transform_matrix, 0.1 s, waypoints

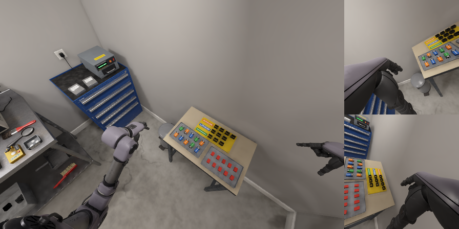R 574 -454 423, 1 5 -100, 88 47 3, 72, tips 15 -12 123, 26 105 125, 5 44 74, -11 40 66, -27 37 60. L 415 301 294, 0 0 -100, -100 0 0, 96, tips 15 12 123, 26 -105 124, 5 -106 125, -16 -106 122, -40 -102 103. Base. Head 23 56. Camera 225 28 942, 51 22 -83, 40 -92 0
right matrix: -0.476 0.880 0.007 0.574 0.879 0.475 0.048 -0.454 0.039 0.030 -0.999 0.423; gripper: 0.072; thumb: 0.015 -0.012 0.123; index: 0.026 0.105 0.125; middle: 0.005 0.044 0.074; ring: -0.011 0.040 0.066; little: -0.027 0.037 0.060
left matrix: 0.000 -1.000 0.002 0.415 -1.000 0.000 -0.002 0.301 0.002 -0.002 -1.000 0.294; gripper: 0.096; thumb: 0.015 0.012 0.123; index: 0.026 -0.105 0.124; middle: 0.005 -0.106 0.125; ring: -0.016 -0.106 0.122; little: -0.040 -0.102 0.103
base: 0.000 0.000 0.000
head: 0.407 0.983

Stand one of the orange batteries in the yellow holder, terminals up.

right matrix: -0.471 0.882 0.008 0.574 0.881 0.470 0.051 -0.454 0.041 0.031 -0.999 0.423; gripper: 0.071; index: 0.026 0.104 0.124; ring: -0.011 0.040 0.067
left matrix: 0.000 -1.000 0.000 0.415 -1.000 0.000 -0.001 0.301 0.001 0.000 -1.000 0.294
base: -0.012 0.018 0.120
